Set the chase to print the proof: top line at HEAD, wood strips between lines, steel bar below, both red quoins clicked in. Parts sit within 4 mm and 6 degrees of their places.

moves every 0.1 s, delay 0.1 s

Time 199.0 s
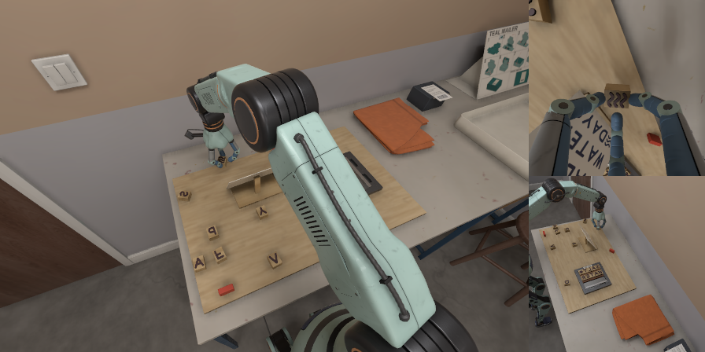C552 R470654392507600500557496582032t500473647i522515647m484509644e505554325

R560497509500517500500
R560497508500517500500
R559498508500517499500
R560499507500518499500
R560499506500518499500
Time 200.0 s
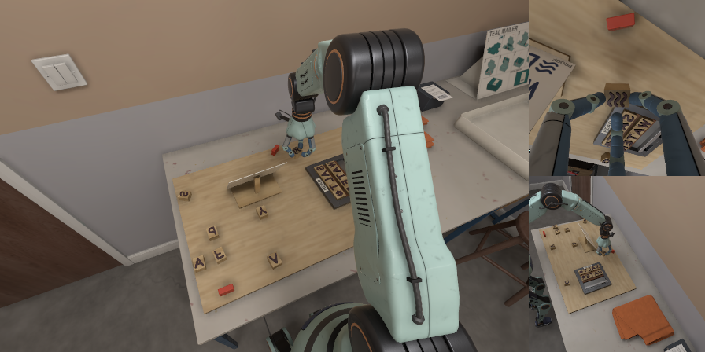C552 R536652399506600497595495530032t500473647i523514647m484509644e537542328

R559503502500517499500
R559503501500516499500
R552503500500515499500
R545505498500513499500
R535507496500510499500
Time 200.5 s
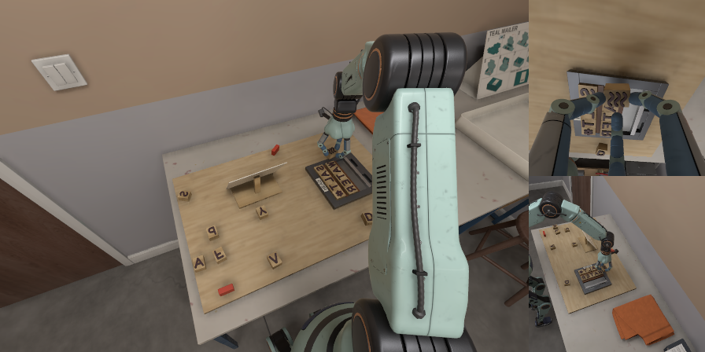C552 R566654399505600495600495500032t500473647i523514647m484509644e552543330

R526508496500507499500
R515507497500504499500
R507507497
hold
hold
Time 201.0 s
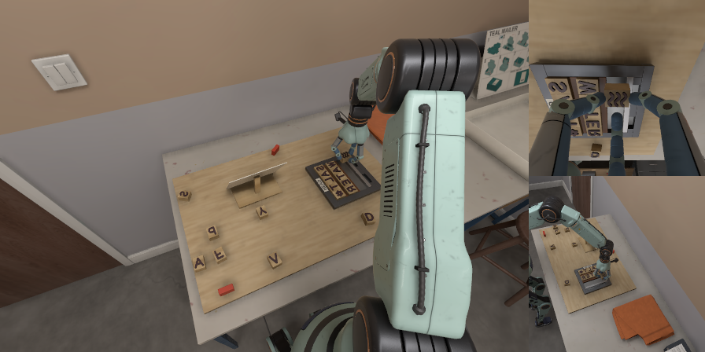C552 R576658397506600494599494491032t500473647i523514647m484509644e558545331

hold
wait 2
R499505501501501498500
R499509501502501497500
R499510500502501496500
R499508500501500496500
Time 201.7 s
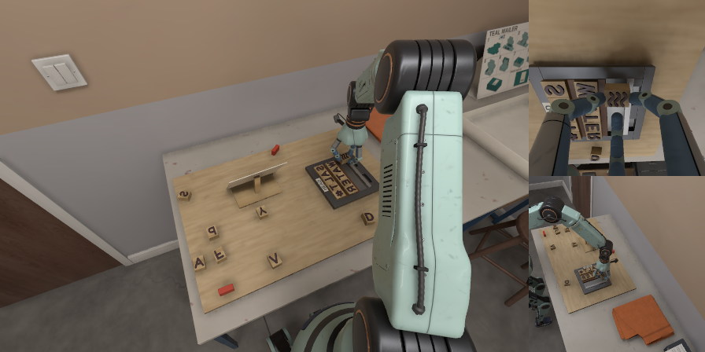C552 R576660397508600495599491490033t500473647i523514647m484509644e557546332

R499505499501500497500
R499502499
R498500500
R497501500
R499502500498500503500
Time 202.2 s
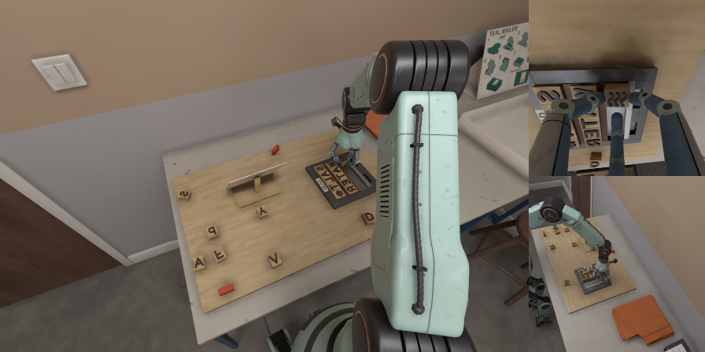C552 R575662397512599497599487489033t500473647i523514647m484509644e556546332

R501503501497500506500
R503504503497500507500
R503504503497500507500t500506498m499500500
R502503502498500505500t500505498m499500501
Ri495492497
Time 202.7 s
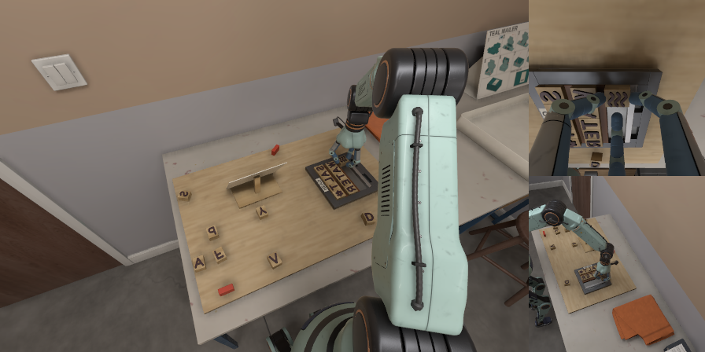C552 R576664398503600492599496490032t500473647i523515647m484509644e559550334

R500500500
Rt500506498i494492497
Rt500505499i495494498
R501499500t500502500i498498500
R501499501t500499500i501501500m499501500
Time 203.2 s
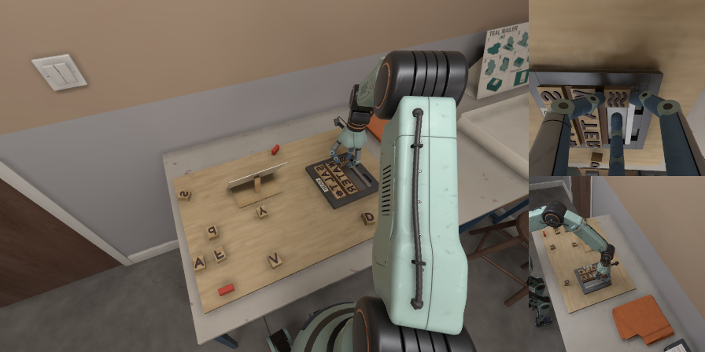C552 R576664398501600492599498490033t500473647i523514647m483510645e560551334

R501499501t500497500i503501500m497502500
Rt500495499i505502499m495503500
hold
Rt500498500i502501500m494503501
R500499499
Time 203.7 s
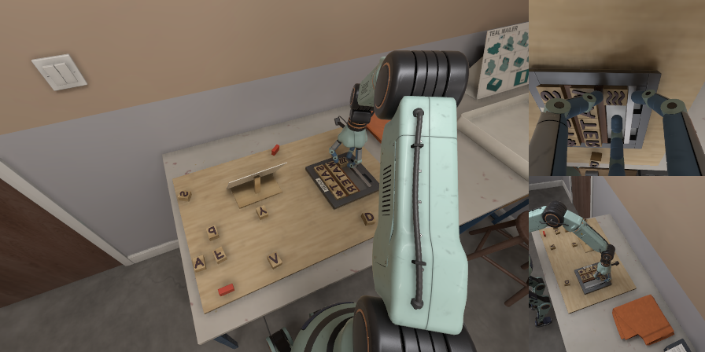C552 R576664398501600492599498490043t500469646i528517647m479512645e560551334

R500492499
R500485497500498500500t500496500i502501500m496503500
R502479488500491501500t500497500m495503501
R505476476500484501500
R508479462501475500500
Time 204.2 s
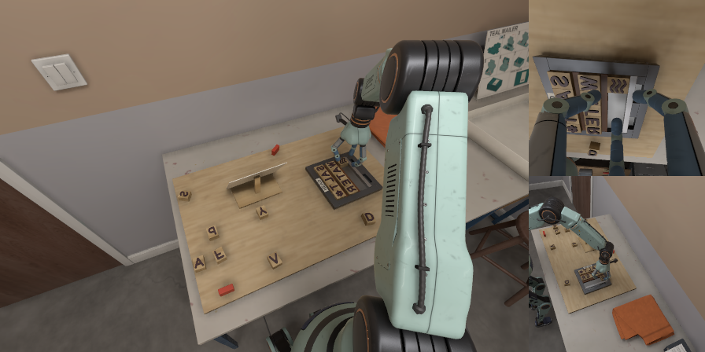C552 R577657395501600492600499499051t500465647i529518647m473516646e559546331

R510486452502468500500
R511492446501464501500m499501500
R512496445500462500500
R511499446500463499500
R511500447500464499500i500499500
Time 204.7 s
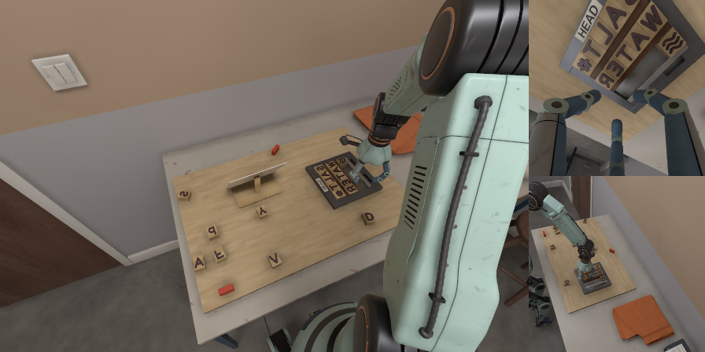C552 R583651368505600498582497557053t500465647i530518647m471517647e559527315

R510502451500466499500
R509505458500471499500
R507508467499477499500
R505510475499483499500
R503510485499490499500
